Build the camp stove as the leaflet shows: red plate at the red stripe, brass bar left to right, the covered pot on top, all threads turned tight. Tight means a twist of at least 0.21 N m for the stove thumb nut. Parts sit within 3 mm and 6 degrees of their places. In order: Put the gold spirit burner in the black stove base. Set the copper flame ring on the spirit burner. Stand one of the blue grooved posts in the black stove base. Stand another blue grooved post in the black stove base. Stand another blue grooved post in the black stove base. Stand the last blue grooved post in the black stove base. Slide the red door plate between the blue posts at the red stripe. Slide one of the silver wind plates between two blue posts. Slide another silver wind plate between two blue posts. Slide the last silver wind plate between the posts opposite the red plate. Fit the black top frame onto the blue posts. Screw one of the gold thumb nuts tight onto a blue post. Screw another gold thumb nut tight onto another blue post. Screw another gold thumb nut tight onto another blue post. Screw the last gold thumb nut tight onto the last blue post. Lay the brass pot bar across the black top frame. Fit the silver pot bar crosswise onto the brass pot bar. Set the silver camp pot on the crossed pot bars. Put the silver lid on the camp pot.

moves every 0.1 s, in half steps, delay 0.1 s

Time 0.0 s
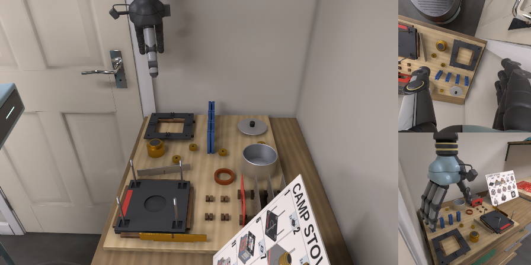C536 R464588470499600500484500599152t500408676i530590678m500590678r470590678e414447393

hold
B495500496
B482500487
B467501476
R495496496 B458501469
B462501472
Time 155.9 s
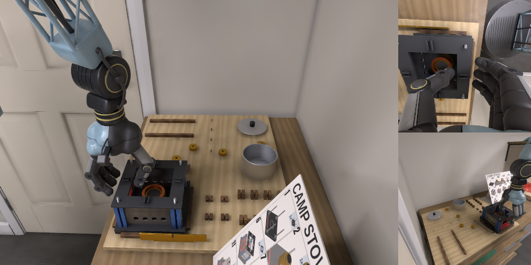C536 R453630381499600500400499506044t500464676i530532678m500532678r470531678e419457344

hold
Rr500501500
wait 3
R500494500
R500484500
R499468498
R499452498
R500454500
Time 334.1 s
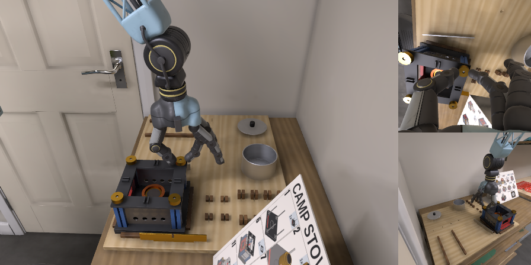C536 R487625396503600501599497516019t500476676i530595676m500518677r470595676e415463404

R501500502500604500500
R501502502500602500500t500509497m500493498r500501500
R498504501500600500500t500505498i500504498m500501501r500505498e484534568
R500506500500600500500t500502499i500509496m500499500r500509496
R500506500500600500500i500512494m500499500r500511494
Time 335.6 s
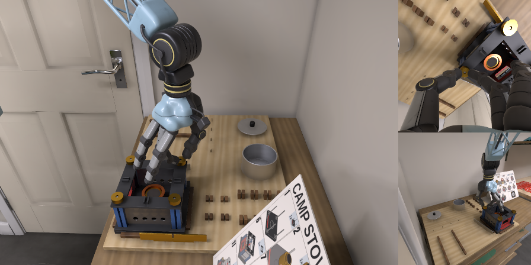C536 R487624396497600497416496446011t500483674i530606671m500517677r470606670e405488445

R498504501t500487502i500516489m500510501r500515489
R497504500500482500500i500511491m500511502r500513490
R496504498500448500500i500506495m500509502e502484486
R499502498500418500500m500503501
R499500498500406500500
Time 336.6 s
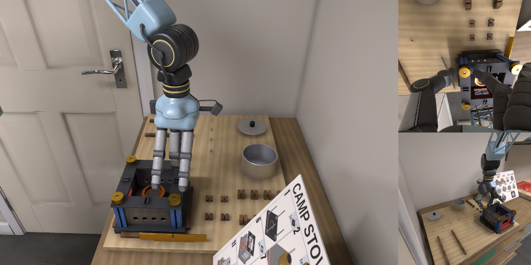C536 R487625397499600496493496400036t500470676i530624658m500529678r470625657e407478434

R499500498500400500500
R500500500500400500500
R500500500500402503500
R500498500498400501500e513474445
R500500500500398500500
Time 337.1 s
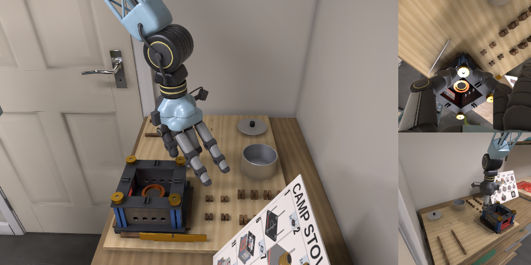C536 R487625396502600497568496427036t500470676i530624658m500529678r470625657e411468419

R499500498500396500500
R500500497501396502500e518480438
R499500498501396502500
R500500500501394502500
R499500498500392500500
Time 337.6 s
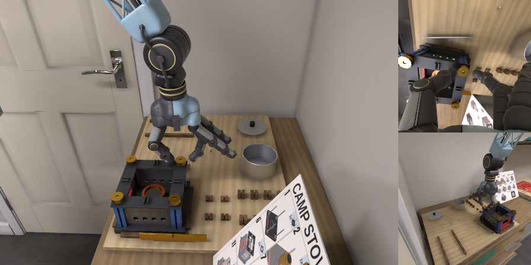C536 R487625397503600500598497519036t500470676i530624658m500529678r470625657e415463404

R502500499500392500500
R500500500498392501500
R500500500498392501500e518496448
R499500498501392502500
R500500500501390502500
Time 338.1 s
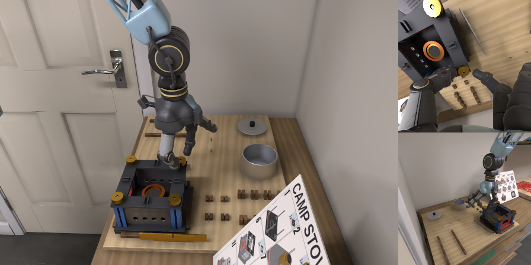C536 R487625397501600502540498592036t500470676i530624658m500529678r470625657e420460388

R502500499501388502500e518502448
R500500500500386500500
R498500501500386500500
R499500498500386500500
R499502498500386503500t500501500m500498499
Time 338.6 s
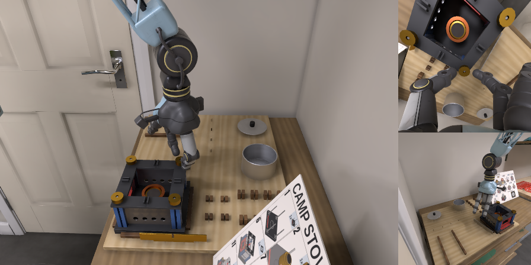C536 R487625397498600502443497582036t500470676i530624658m500529678r470625657e424461375

R500504500500386503500t500504500m500494499e519510458
R500504503501390502500
R500502500500426500500t500504500
Rt500504500m500496500
R498500501500496500500t500504500m500496500
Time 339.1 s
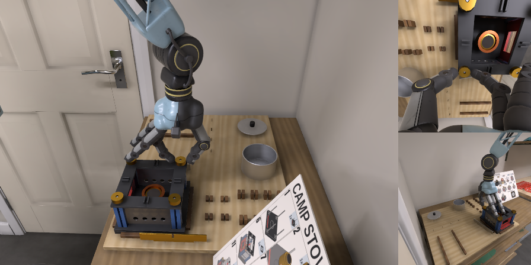C536 R487625396496600500400496504027t500473676i530624658m500524678r470625657e429463364

Rt500504500m500501500
Rt500501500m500498500
R500500500500506500500t500505498i500499501m500492497r500497502
R500500500500544500500t500508497i500495505m500485495r500493506
R502500499502588499500t500509496i500491508m500485494r500493506
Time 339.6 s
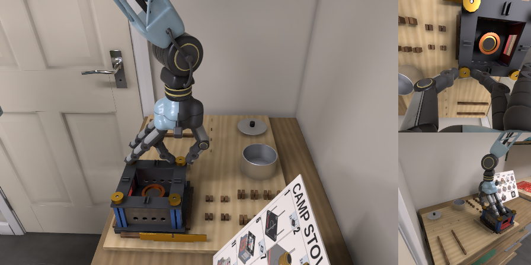C536 R487625397496600500400496503022t500476676i530623658m500522678r470624658e429463364

R502498499502614499500t500510497i500492507m500485495r500492506e484490548
R502498499500620500500i500492506r500492506
R501498502500618500500t500509497i500493505r500492506
R500500500499616498500m500485495r500492505
R500500500499614498500i500499500r500492505
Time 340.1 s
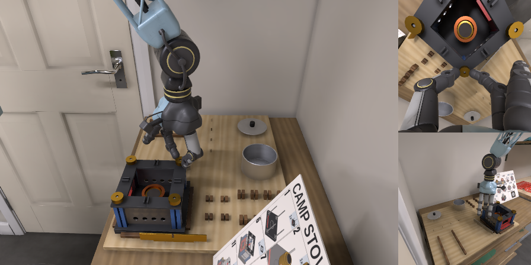C536 R487625397497600503443496582019t500477675i530609670m500520677r470612667e425461375

R501500502500612500500r500493504
R502500499500612500500r500493504
R502500499500614500500e479502561
R501500502499612498500i500505497r500495502
R501498502499610498500
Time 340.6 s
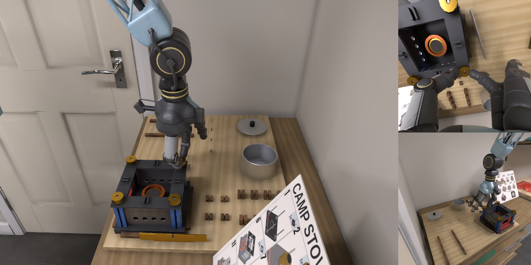C536 R487625397500600503530497595019t500477675i530602674m500520677r470602673e420461388

R500500500500608500500r500496501
R500500500500608500500t500509497i500503498m500492497r500497501
R500504500500608500500t500504499i500504497m500501501r500502499
R498504501500606500500t500502499i500506496m500500501r500508496e482520572
R500506503500604500500i500508494r500511495
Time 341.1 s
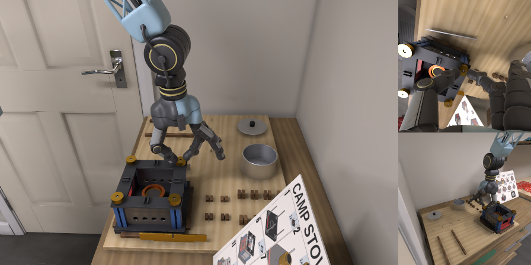C536 R487625396503600501598497518013t500478675i530607671m500515675r470596675e415462403

R501506502499604498500t500504500i500508494m500498500r500510495
R501506502500604500500r500507496
R501506502500602500500i500506496
R501506502500600500500t500504499m500498499
R501506502500598500500t500505499m500496499e485540567
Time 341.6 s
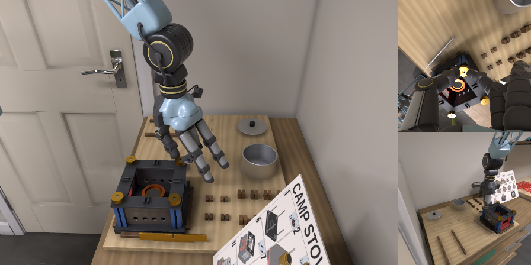C536 R487624396502600498573497432012t500479675i530613667m500514676r470609669e411468419

R501506502500598500500t500505499i500500499m500495499r500498501
R498506501498600501500t500505499i500497502m500493498r500496502
R496506501498600501500t500505498i500494504m500492497r500495503
R494508499500600500500i500492505m500490496r500495503
R496508501500580500500t500502499i500495503m500492497r500498501e496536541
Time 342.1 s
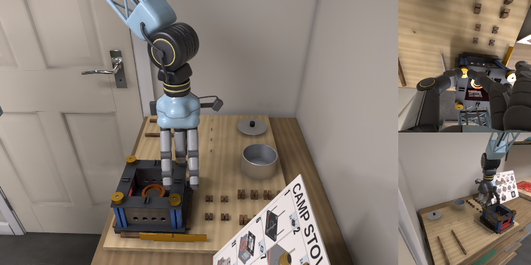C536 R488624396500600496493496400008t500484674i530613666m500515677r470606670e407478434

R494508502501542502500t500495501i500504497m500500499r500507496e498524524
R495506504t500487503i500513490m500509501r500516489e500510510
R495504504t500484503i500514489m500512502r500516489e500502500
R496502501498484501500t500485503i500510492m500512502r500513490e502494493
R499502498498452501500t500493501m500507501r500507494
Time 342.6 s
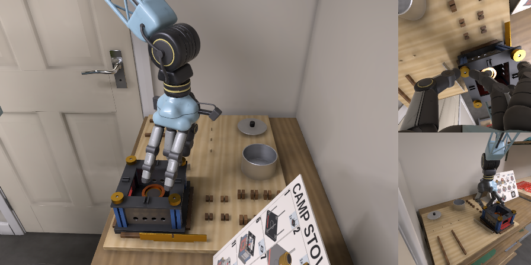C536 R487625397498600497458496409022t500476675i530619661m500522677r470618663e406483439

R499500498500428500500i500503498m500502500
R499500498501418502500e510468460
R499500498500416500500r500503497
R499500498498416501500
R499500498500432500500
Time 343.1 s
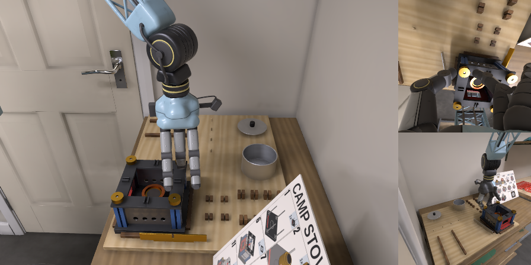C536 R487625397500600496515496401035t500470676i530625657m500528678r470622660e408476431

R502500499500464500500
hold
hold
hold
R499498498
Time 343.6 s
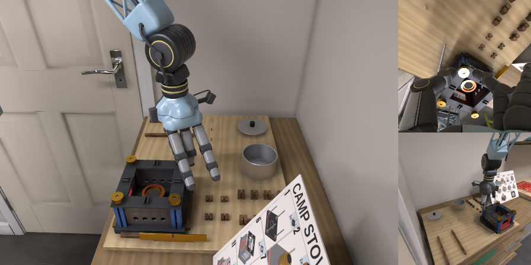C536 R487625397501600496545496411035t500470676i530625657m500528678r470622659e409472426

hold
hold
hold
R497502500500492500500
R496504501500484500500
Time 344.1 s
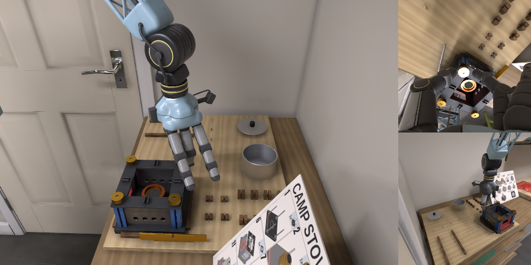C536 R487625396501600496544496410035t500470676i530625657m500528678r470622659e409472426

R497506500497488500500
R498506501496496498500
R500506503495500496500
Rt500502500m500498500r500503497
R499502498t500506500m500495500
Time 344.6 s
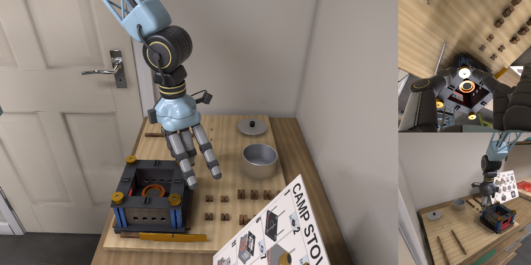C536 R487626397503600494550493414035t500470676i530625657m500528678r470622659e409472427

Rm500495500
Rt500506500m500495500r500503497
Rt500506500m500495500
Rt500501500m500495500
Rt500505498i500499501m500492497r500503497
Rt500516494i500495504m500477490r500500499
